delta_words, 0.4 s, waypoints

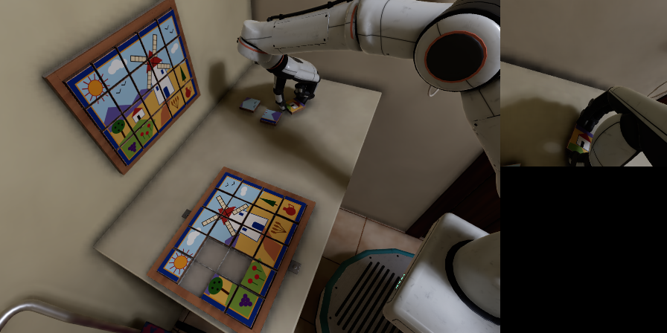R 97 575 699, 0 100 0, 86 0 51, 50, tips 21 31 176, 34 102 178, 9 102 177, -14 58 84, -30 57 76. Base. Camera 1437, -6 79 60, 100 8 0

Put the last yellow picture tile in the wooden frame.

R left 3 up 30 near 9 ccw 2 close 15t501516497i499492499m500493498r499501497l500502497 B500500500
